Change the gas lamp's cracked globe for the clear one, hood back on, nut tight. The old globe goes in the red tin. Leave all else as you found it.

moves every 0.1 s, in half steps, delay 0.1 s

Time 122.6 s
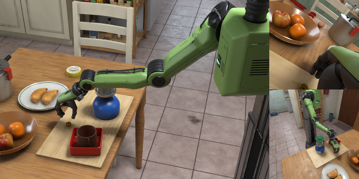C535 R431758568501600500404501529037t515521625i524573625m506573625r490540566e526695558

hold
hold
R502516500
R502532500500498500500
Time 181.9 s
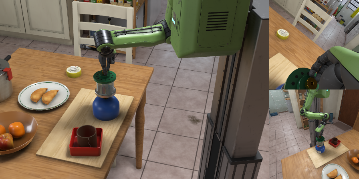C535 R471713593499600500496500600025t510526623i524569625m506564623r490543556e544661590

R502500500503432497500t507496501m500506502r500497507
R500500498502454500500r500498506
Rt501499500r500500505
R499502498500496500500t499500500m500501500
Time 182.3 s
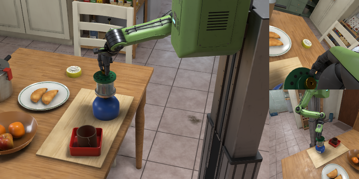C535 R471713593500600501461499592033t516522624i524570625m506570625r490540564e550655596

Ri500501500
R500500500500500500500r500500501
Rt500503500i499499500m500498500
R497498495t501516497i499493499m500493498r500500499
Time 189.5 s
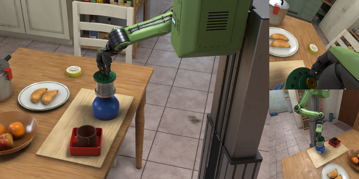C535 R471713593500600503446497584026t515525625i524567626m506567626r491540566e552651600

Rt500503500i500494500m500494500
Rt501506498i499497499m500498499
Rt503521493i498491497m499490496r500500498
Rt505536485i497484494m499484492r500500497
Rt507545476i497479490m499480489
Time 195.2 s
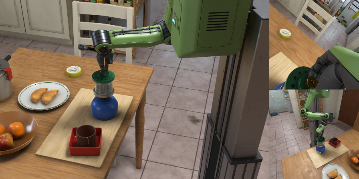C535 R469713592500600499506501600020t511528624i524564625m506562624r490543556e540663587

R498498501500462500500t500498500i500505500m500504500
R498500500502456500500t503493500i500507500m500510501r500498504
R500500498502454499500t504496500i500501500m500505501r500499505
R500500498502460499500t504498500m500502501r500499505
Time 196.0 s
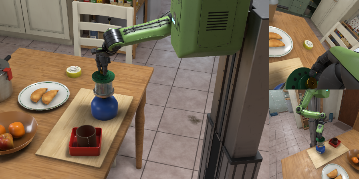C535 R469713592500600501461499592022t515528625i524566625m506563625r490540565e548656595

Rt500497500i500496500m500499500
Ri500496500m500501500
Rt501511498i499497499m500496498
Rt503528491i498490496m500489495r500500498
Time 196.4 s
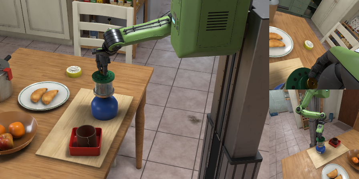C535 R469713593500600501461499592021t515526625i524562625m506563625r490540566e548656595

R500500498t503531489i498489495m499487494r500500497
R500504500498504500500i498488495
R500506502498510500500t503532486i498485494m499486493r500500497
R500506502498524500500t504534485i498484494m500485493r500500497
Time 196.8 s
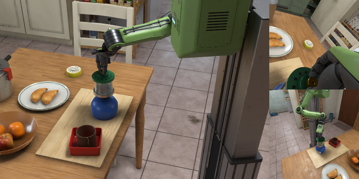C535 R469713592500600501464499593016t515530624i523562624m505561624r490540562e548657594

R500506502496536499500t505538482i498482493m500483492
R500506502496546499500t506541479i497480492m500481491r500501497
R499506504498548500500t508542477i496479491m499479489
R499506504498534500500t510542478i495481492r500501497
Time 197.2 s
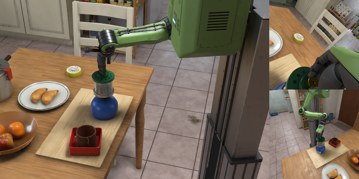C535 R469714592500600499494501600015t510530623i525560624m510562624r490541559e542662589

R500508502500520500500t511536483i495485494m496481491
R501508502500512500500t512533485i496488495m496484492r500501498
R502508500500510500500t513532487i498489496m496485493
R502508500500510500500t513530488r500501499
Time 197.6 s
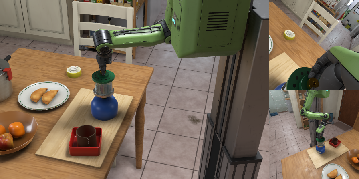C535 R469714592499600498504502600016t510530623i524561624m506562624r490542556e540663587

R501508502500510500500t512531487i498487495
R501508502500510500500t512533486i497486495m501484493
R501508502500510500500t512536484i497484494m501483492
Rt512538482i496483493m500481491
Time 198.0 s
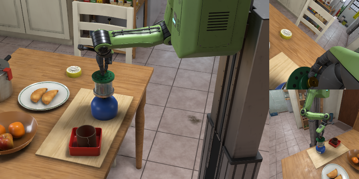C535 R469714592498600499511502599016t512530624i524561624m507562624r490543556e539664586

hold
Rt512537482
hold
hold
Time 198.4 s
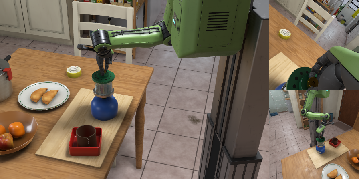C535 R469714592498600499511502599016t513530624i523561624m504561624r490543556e539664586

Rt511538481i498482492m501483491
Rt509530488i498486495m501487494
R500504502t503511497i499495498m500495498
R499500504500500498500t499499500i499501500m499501500
R500498502500490498500t499498500i499502500m499502500
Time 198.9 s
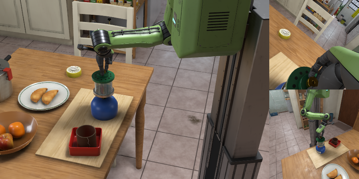C535 R469713592499600499511501599018t513528624i523562624m504561624r490543556e539664586

R500498502500478498500t500498500i499503500m500503500
R502496500500462498500t501497499i500504500m500504500
R502498500502450500500t502493500i500508501m501508501r500498504
R500500500502442500500t502494500i501506501m502507501r500497506
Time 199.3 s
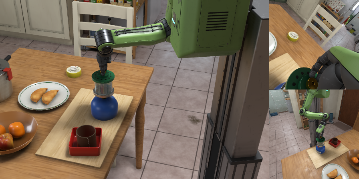C535 R469713593500600500485500599027t513524624i523567625m504566624r490542557e544660591

R499500498504438499500t501500501i501501501m502502501r500497507
R499500498504446499500r500499506
R500500498504460501500t500505500i500496500m501497500r500500505
R501500496502478500500t500508500i500494500m501495500
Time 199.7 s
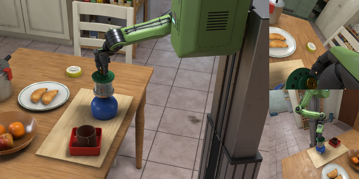C535 R469713593500600503449497586029t515524624i524568626m506568625r490540565e550653598

R500500498500492500500t500505500i500494500m500495500
Rt500504500i500495500m500495500
Rt501501500i500498500
Rt502517495i499492497m500493497r500501498
Rt504532487i497485494m499487493r500500497
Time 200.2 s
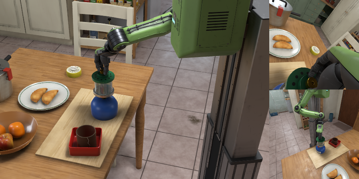C535 R469713592500600503446497584018t515528624i524562625m506562625r490540565e551652599

Rt505541480i497480492m499483491
Rt505541479i497480491m499483491r500500497
R498504501498504500500t506543476i496478490m499482490r500500497
R498508501498510500500m499481490
R498508501496528499500t506541478i495479491m500482491r500501497
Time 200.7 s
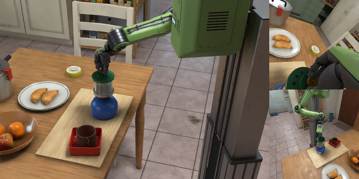C535 R469713592500600503447498585015t514531624i525561625m504561624r490540562e550654597

R499508504494546499500t507539480i496479491m502483492
R499508506494556499500t508537482i496481492m502484492r500501497
R499508504496562499500t508530487i495485494m501486494r500501497
R503510505496564499500t510525491i498488496m500488495
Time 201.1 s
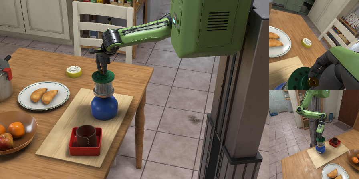C535 R468714592500600499477501597015t508532623i524560624m506563624r490541558e544661590

R503510503498562501500t513526490i497488496m499486494r500501498
R503510503498540500500t514528489m499485494r500501499
Rt515528489r500501499
Rt516532486i497487495m500484493
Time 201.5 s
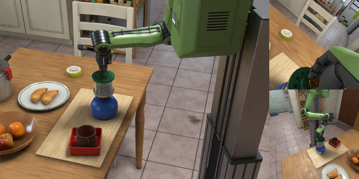C535 R468714592499600499511502599015t507531623i524559624m505563624r490543556e538664586

R504510501t516534485i496486494m500483493
R504508501t513526490i497489496m500487495
R502502500500502500500t504509498i499496499m500495499
R502496500t500499500i500501500m500501500
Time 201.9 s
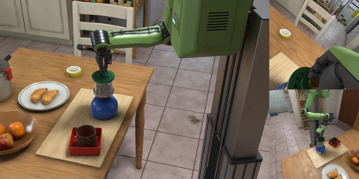C535 R468714592499600499511501599015t508531623i524559624m506563624r490543556e538664586

R502486500502502499500t500498500i500502500m500502500
R502476499502500499500t500501500i499500500m499500500
R500474498502490499500t500501500i500500499m499501500
R500480500502476499500t501495500i500505500m500505500r500499502
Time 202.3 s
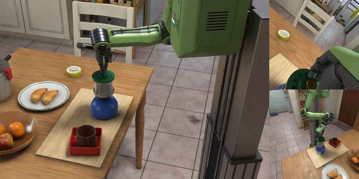C535 R469710592499600500511500599018t507529623i524561625m505565625r490543556e538663588

R500490502502462499500t504492500i500510500m501508500r500499505
R500498502502452499500t506496501i500507501m501503501r500499505
R500502500502450499500t505496501i499506501m501503501r500499505
R500502498502456500500t504498501r500499505
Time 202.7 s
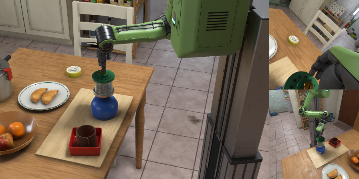C535 R469708593500600502481498598031t512523624i524569625m506570625r490542560e544658594

R500502498502468500500i500503500m500502500r500499505
R500502498502482500500
R499502498500492500500i500501500
hold
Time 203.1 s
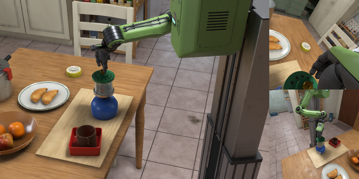C535 R469709593499600504462496592036t514521625i524572625m506572625r490541566e548655597

R500500500
hold
hold
hold
R500500498
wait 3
R500508498498500500500i500499500
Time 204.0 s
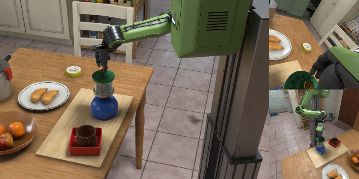C535 R469709593500600504461497592036t515521625i524573625m506572625r490541566e548655597

R500518498t500504500i500496500m500497500
R502520500496500499500t501512497i499495499m500495498r500500499
R500518500t500504500i500497500m500497500r500499500
Rt500503500i500491500m500490500
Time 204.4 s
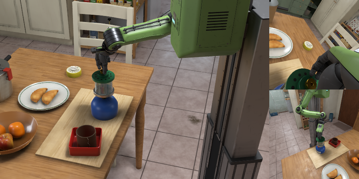C535 R469713592500600501461499592026t515528623i523568625m506568624r490540565e548656595

Rt501506499i500497500m500497500
R500500500t503525492i499488497m500489496r500501498
Rt505540481i498483493m499484491r500500497
Rt505543477i497480491m499481490
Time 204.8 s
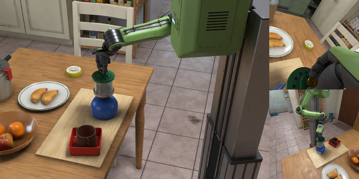C535 R469713592500600501461499592017t516531623i524563625m506563624r490540564e548656595

Rt505542478i496478491m499480491r500500497
R498504501498504500500m500481491r500500497
R500508502498510500500
R501508502498522500500t505542477r500501497
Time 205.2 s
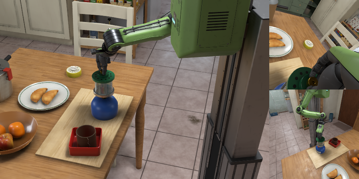C535 R469713592500600501464499593016t515531624i521563624m505562624r490540561e548657594

R499508504496536499500
R499508504496546499500
R501508502498548500500t508542477r500501498
R503508503498536500500
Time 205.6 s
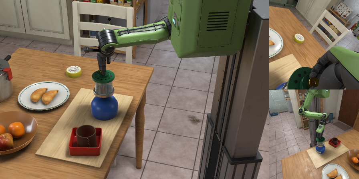C535 R468713592499600499493501600016t509532623i522562624m505564624r490541558e542662589

R505508503499520498500
R505508503499512498500t514542478m500479490r500501498
R506508501500512500500
R506508501500512500500t515541478i499482492
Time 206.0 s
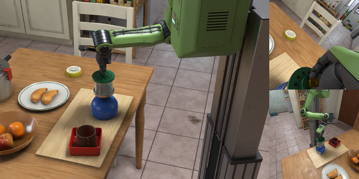C535 R469714592499600499504501600016t508532623i522561624m510564624r490543556e540663587

R504508501498510500500t515540479
R502508500500510500500t515539480i498483493m494480491
R502508500500510500500t515538481i496485494
Rt516537482i496486494m495481491
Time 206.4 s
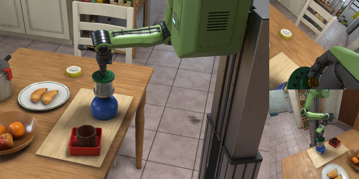C535 R469714592498600499511502599015t509532623i525561624m506564624r490543555e539664586

Rt516536483m499482492
Rt516535483i496484494m501484493
Rt516536482i496483494
Rt513528488i497486495m501487494
R501504504t504510497i499495498m500495498
R501500504t499499500i500501500m499500500
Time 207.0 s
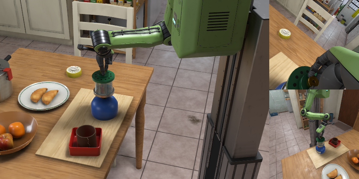C535 R469714592498600499511502599015t511532623i526562624m506563624r490543555e539664586

R499498504500494498500t499498500i499502500m499502500
R501496502500484498500t500498500i499503500m499503500
R502496500500472498500t501498500i500504500m499505500
R500498500500462498500t503492500i500507500m500508500r500498505
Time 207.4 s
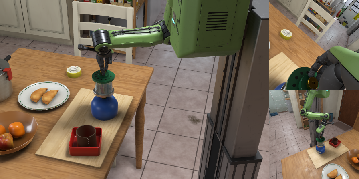C535 R469713593500600499503501600022t510528623i525565624m504565624r490543555e541662588

R500500500502456500500t505491501i499506501m501505501r500499505
R500500500502454500500t504497501i499501501m502500501r500499505
R500500498502460500500t503502501r500499506
R499500498502468500500t501505500i499497500m501497500r500499506
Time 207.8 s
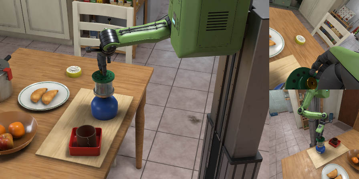C535 R469713593500600501472500596033t514521624i524570625m505570625r490541561e547657594

R499502498502482500500t501511500i499495500m501495500
Rt500505500i500495500m500495500
R500500498500500500500t500501500i500495500m500495500
R500500500t500498500i500495500m500495500
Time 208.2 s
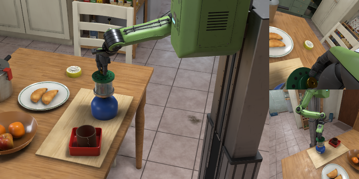C535 R469713592500600501461499592022t515527625i524565625m506565625r490541566e548656595

Rt501510498i499496499m500496499
Rt503529490i498488496m499489495r500500497
Rt506544478i497481492m499482490
Rt506546475i497479491m499480489
